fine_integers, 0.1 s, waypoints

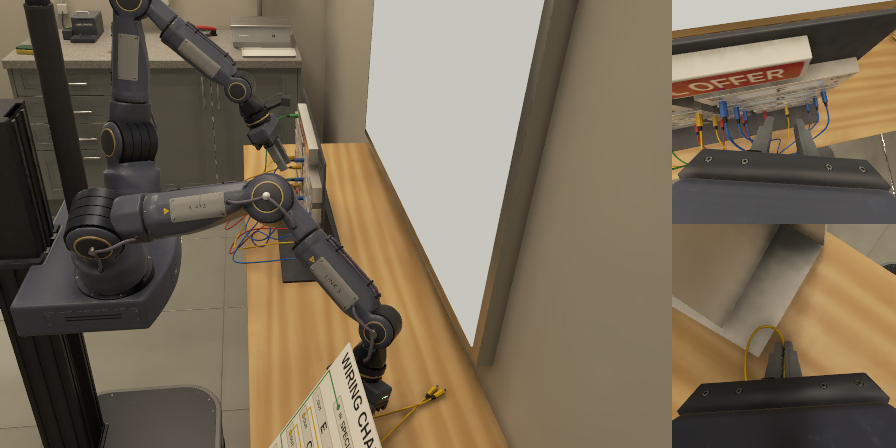R 518 -469 21, -28 -21 -94, -61 79 0, 3. L 445 183 280, 47 -13 -87, -27 -96 0, 30. Base. Camera 351 -1246 950, 14 85 -51, 99 -14 4
51801,-46874,2057,9027,-26444,1593,266,44489,18302,28049,29466,-4129,7652,2970,0,0,0

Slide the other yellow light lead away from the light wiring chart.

51666,-46972,3603,9031,-26438,1593,36,44472,18307,28077,29483,-3977,7805,2970,29,-54,-1
